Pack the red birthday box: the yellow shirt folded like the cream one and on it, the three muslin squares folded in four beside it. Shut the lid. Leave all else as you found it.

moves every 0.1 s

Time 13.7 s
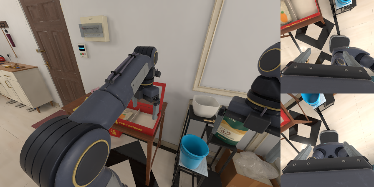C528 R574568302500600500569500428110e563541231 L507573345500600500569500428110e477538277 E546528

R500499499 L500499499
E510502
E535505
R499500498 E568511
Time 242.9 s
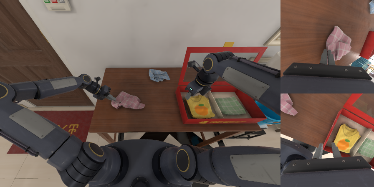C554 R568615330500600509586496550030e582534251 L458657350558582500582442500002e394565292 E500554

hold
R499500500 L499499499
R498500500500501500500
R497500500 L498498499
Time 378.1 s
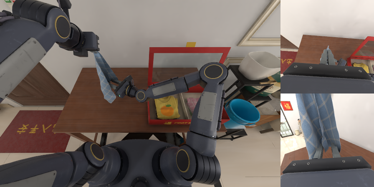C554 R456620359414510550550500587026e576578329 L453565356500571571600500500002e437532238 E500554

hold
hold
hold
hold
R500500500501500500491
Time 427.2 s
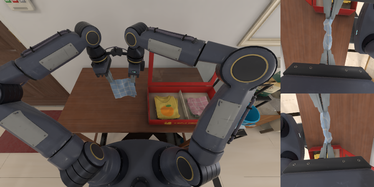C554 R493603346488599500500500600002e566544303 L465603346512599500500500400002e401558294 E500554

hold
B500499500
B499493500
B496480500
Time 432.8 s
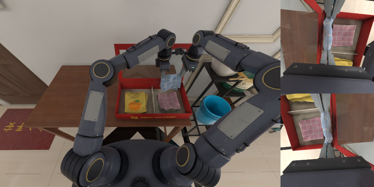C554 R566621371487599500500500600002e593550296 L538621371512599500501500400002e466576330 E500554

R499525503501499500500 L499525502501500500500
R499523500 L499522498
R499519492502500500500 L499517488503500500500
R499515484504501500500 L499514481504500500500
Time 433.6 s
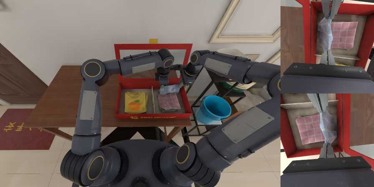C554 R566634362487599507500493600002e595548288 L538634361512599508501508400002e457576331 E500554

R499505481503500500500 L499504481503500500500
R499504482503500500500 L500504482503500500500
R500504483503500500500 L499504483503500500500
R499504484503500500500 L499504484503500500500
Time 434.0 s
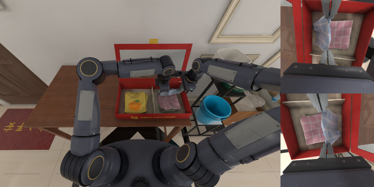C554 R566637354487598512500488599002e595544281 L538636353512598513501513401002e455573330 E500554

R499505485503500500500 L499505485503500500500
R499505487503500500500 L499505487503500500500
R500505487503500500500 L499505488503501500500e499500500
R500505488503500500500 L499506488503501500500
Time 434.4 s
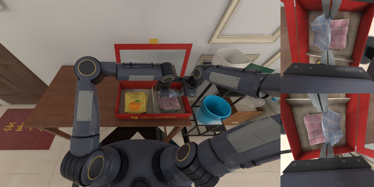C554 R566640349487598517500483599002e593542275 L538639348512598517500517402002e454571329 E500554

R499505489503500500500 L499506489503500500500
R499505489503500500500 L499505490503500500500
R499505490503500499500 L499505490503500500500
R499505491503500499500 L499506490503500500500
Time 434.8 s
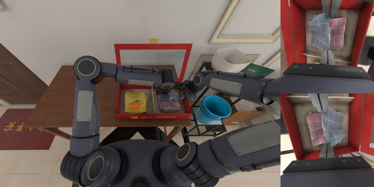C554 R566642345488597521500479598002e592540272 L538641344512597521500521402002e454570328 E500554

R499505491503500500500 L499506491
R499504491503500500500 L499505492502500500500
R499502494 L499502494
L500500497
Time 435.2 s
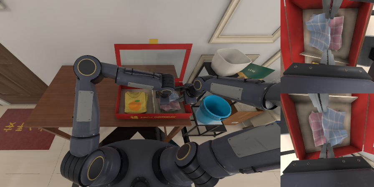C554 R566644342488596524500476597002e591539269 L538644341512596524500524403002e455569328 E500554

hold
hold
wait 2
R499499500 L498499499
R498499500
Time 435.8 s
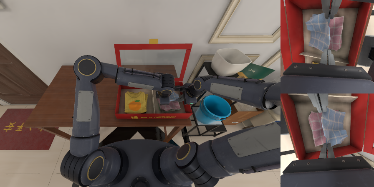C554 R566644342488596524500476597002e591539269 L538644341512596524500524403002e455569328 E500554

hold
hold
hold
R499501497 L499501498
R499503496 L499504496
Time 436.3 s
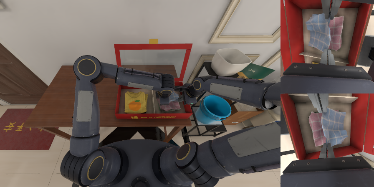C554 R566645342488596524500476597002e591539269 L538644341512596524500524403002e455569328 E500554

R500506494 L499507493
R500508492 L499508492501500499500
R500509492 L499510491
R499510492 L499511491
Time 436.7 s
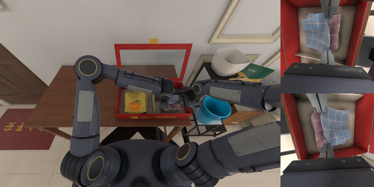C554 R566648340488596524500476597002e591539270 L538648338512596524501525403002e455569328 E500554

R499510492 L499511491
R499509492 L499509491e503505503
R499507494 L499507493
R499505496 L499505495
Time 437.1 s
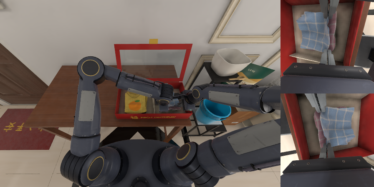C554 R566652337488596524500476597002e592540271 L538652335512596524500525403002e457571329 E500554

L500503497
hold
hold
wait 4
R500498498500500500527 L499498499500499500528
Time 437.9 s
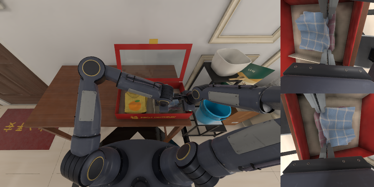C554 R566653337488596524500476597002e592540271 L538653334512596524500524403002e457571329 E500554

R500498497 L498497498
R499497497 L499496498
R499496498 L499496498
R499495498 L499495498
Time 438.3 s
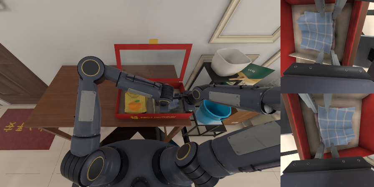C554 R566652336488596524499476597028e591539270 L538652334512596524501524403029e457570328 E500554

R499494497 L499494497
R499493497 L499494497
R500493498 L499494497500500501500
R500494498 L499494498
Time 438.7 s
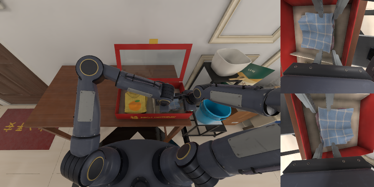C554 R566649335488596524500476597029e590538267 L538649333512596524501524403030e457569328 E500554

R499495498 L500495499500500500500
R499496499 L499496499
R499497500 L499497499
L499498499
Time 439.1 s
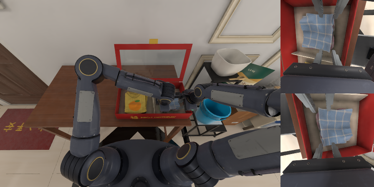C554 R566648335488596524500476597029e589538266 L538648333512596524501524403030e457568327 E500554

R499498499
hold
hold
R499496501500500500496 L498495499
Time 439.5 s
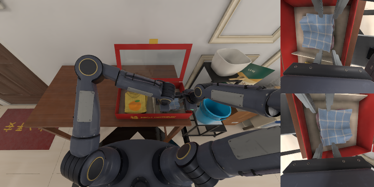C554 R566648335488596524500476597029e589538266 L538648333512596524501524403030e457568327 E500554

R499493503499500499500 L497491499499500499500
R498491504498500499500 L497488500499501498500
R497491506498500499500 L496487500499501498500
R497491507497500498500 L495486500499500498500e488498499
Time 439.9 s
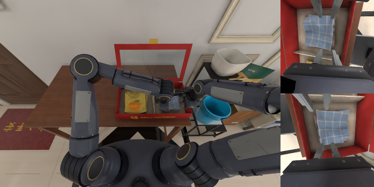C554 R565645337489597522499478598025e589538266 L537643333514596523501523403030e453567326 E500554

R497491508497500498500 L494485500499501498500
R496494510497500498500 L492483501499501497500
R494498512496500498500 L490482501498501497500
R492500516496501498500 L488481503498501496500
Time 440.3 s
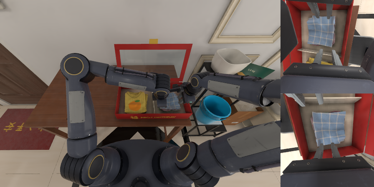C554 R564642342492598516499484599025e591539272 L534637334518596521501521402030e447565325 E500554

R491501520496501497500 L486479504499501495500
R490502521496500497500e507515533 L484479504499501494500
R489503521495500497500 L482479504498501494500
R490504520495500498500 L481480505498501494500e469502492
